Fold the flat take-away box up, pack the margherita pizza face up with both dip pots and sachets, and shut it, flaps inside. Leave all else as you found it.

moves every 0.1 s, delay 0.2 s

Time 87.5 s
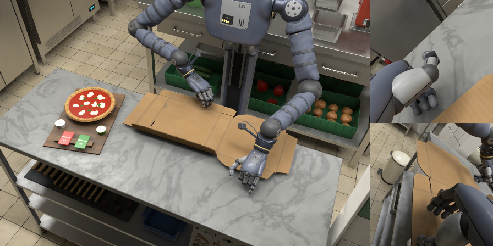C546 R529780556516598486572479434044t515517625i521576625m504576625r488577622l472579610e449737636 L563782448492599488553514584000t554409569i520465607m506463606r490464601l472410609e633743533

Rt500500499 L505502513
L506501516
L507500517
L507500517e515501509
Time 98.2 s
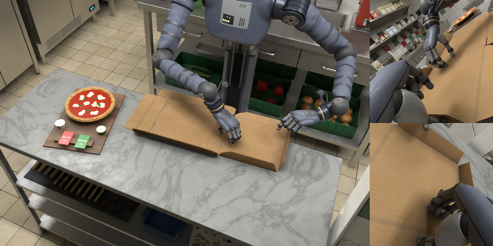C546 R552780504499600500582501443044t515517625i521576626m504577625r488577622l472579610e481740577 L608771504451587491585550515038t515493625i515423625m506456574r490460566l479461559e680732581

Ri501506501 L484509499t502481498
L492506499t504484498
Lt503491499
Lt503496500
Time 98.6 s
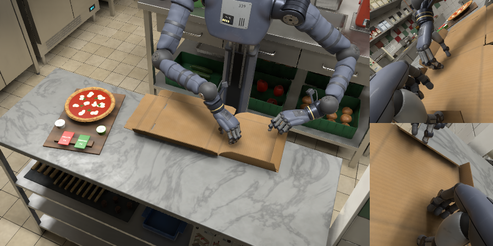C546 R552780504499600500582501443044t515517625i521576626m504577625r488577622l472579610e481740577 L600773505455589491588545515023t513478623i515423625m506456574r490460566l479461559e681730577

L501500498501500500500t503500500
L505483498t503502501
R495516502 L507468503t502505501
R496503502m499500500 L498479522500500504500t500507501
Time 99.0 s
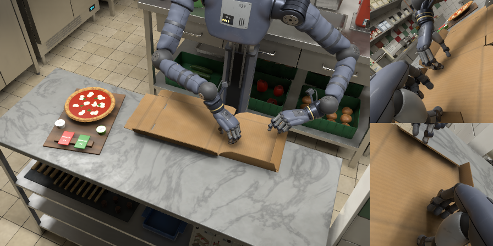C546 R552780504499600500582501443044t515517625i521576626m504577625r488577622l472579610e481740577 L600771505455589492588545515019t515473623i515423625m506456574r490460566l479461559e681730577

R498489501 L486498542499500509500t499508501
R511481497i501503500m500499500 L481506551498500511500t499506501e488512555
R524480494500499501500i500497499m501499500 L481508553498500510500t499504500
R531489492i500495499 L483517551498500510500
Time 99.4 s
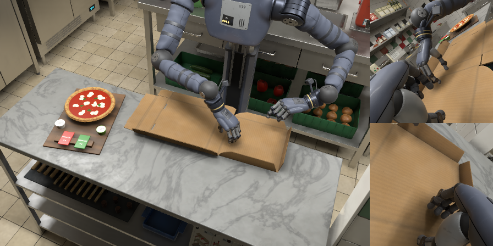C546 R551777504497600503582504443047t515517625i521582627m503577626r488577622l472579610e481739575 L598765517448585491583553515026t516481624i515423625m506456574r490460566l479461559e682729588

R532498489500499501500 L485527543498500511500
R529508490e520490485 L491542525499500510500
R523517492500499500500e511487486 L496549507499500507500
R512526495e503490491 L494533488
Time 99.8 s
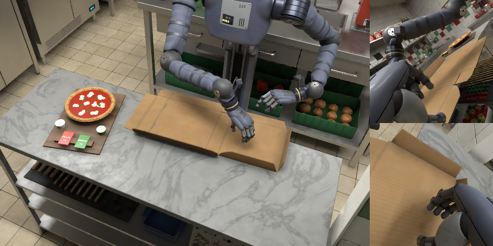C546 R565773500495600503583506444044t515517625i521577626m504576626r488577622l472579610e491735568 L590773538435575488574566513029t515484624i515423625m506456574r490460566l479461559e672734612

R503530498e498494496 L491508475
R499520500e497498499 L494487481
Rm500504501e498503502 L497475492501500499500
Ri499505501 L498474495502500494500
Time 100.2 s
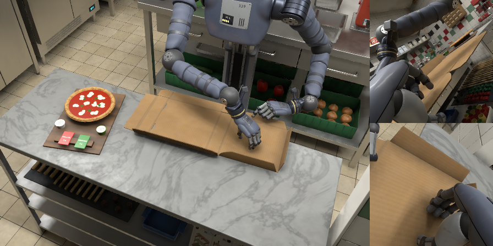C546 R571780498497600501583503445040t515517625i521572624m504573624r488577622l472579610e494730563 L587783532432572487571569513030t516484624i515423625m506456574r490460566l479461559e664743609

Ri499505502m500505502 L495478492502500488500t497496500
Rt500499500i500506502 L492481485502500486500t495493500
Ri500507502m500506501 L490484478502500488500t494491500
Ri500508502m500506502 L489490473502500489500t493489500
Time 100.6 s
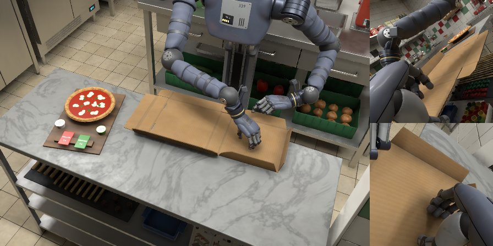C546 R571780498498600501583502445040t515518625i521573624m504574624r488577622l472579610e493730563 L586774531441580489579560514036t519490624i515423625m506456574r490460566l479461559e671738604

Rm500507502 L488498470501500490500t492488500
Rt500499499i501509502 L488507471501500491500t491487499
Ri501509502 L490514475501500492500t489487499e497502465
Ri501510502 L493516480500500493500t487486498
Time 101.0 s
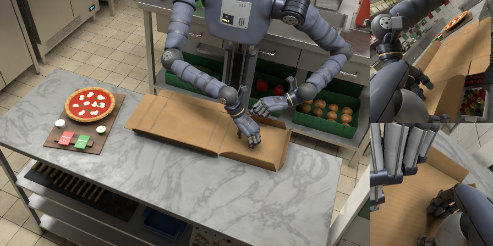C546 R571780498498600501583502445042t515517625i520573625m504575625r488577622l472579610e492730563 L582771522455589492587546516034t521489625i515423625m506456574r490460566l479461559e678734586

R496518500t500500501 L494513485500501496500t486486498
R497518500i501510502 L497509491500501498500t490493498
Ri501511502m500506502 L500505496t495499499
Rt500501500 Lt498503500
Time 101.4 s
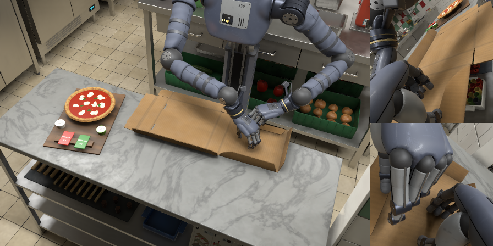C546 R570780498499600501583501445043t515517624i521574625m504576625r488577622l472579610e492730563 L579776516463593494591537516020t511475623i515423625m506456574r490460566l479461559e677735575

Ri501513501 Lt499506501
Rm499505501 Lt501508501
Ri501513501 L501504496t502510502
Ri501514501 L500508496t503511502
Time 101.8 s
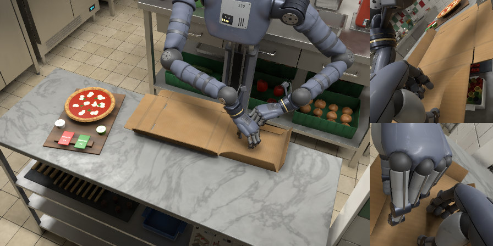C546 R570780498499600501583501445043t515518625i521574626m504577626r488577622l472579610e492730563 L579776516463593493591537516019t509473623i515423625m506456574r490460566l479461559e676735574

L500512496t503513502
Ri501515500 L500512496t503513501
Rm499504501 Lt504515502
Rm500503501 Lt504517502
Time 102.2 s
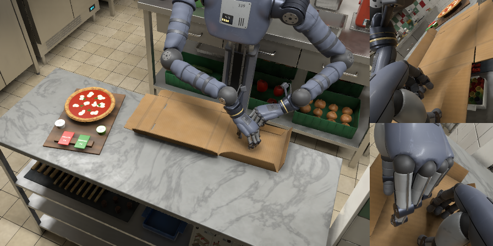C546 R570780498499600500583501445043t515518625i521574625m504578625r488577622l472579610e492730563 L579777515463593492591538516021t512475623i515423625m506456574r490460566l479461559e676736574

Ri501515501 Lt504518502
Rm500502502 Lt504519502
Lt504521502
Rt500499500i501516501 L502510500t504522502
Rm500501502 L509498503t504523501
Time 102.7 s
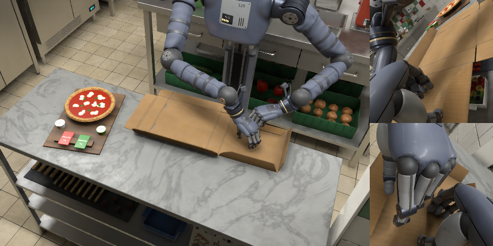C546 R570780498499600500583501445044t515518625i521575625m504578625r488577622l472579610e492730563 L579776515464593492591537516022t514477623i515423625m506456574r490460566l479461559e676736573

L516484506t505524501
Ri501517501 L519474506t502516499
R496514501 L515472509501500502500t500506500
R490497503e490491497 L491483520500501504500t498492500
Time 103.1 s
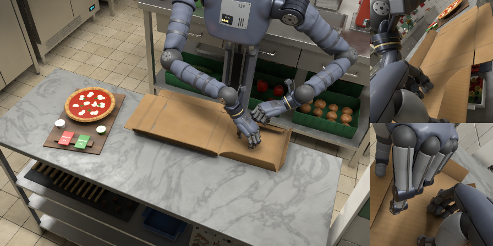C546 R570780498499600500583501445044t515517625i521575625m504577625r488577622l472579610e492730563 L583771517464593493592537516043t518498625i515423625m506456574r490460566l479461559e679732575

R482480506503499503500i501516501m499500502e479485497 L466497531500503507500t497485500
R468476511i500497500m500498500e467489505 L455502538500504509500t497485500
R454486518500499501500i499487500m500498499 L452501541499504509500t499490500
R447495522500499500500i499486500 L452501542498504509500e474529518
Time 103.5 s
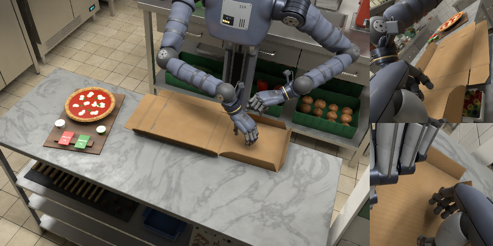C546 R565774500496600502584504446053t515517625i522592626m504579627r488577622l473579610e487727563 L576766528457590494589544514036t516491625i515423625m506456574r490460566l479461559e681730580

R447499522501498500500t500501500i499491499m500499499 L453502541499504509500t500498500e470529522
R448501520 L455503539500504509500e468527522
R449501520501498500500 L456504538499504509500e468524522
R449500520500498500500 L457511537499504509500e471519518
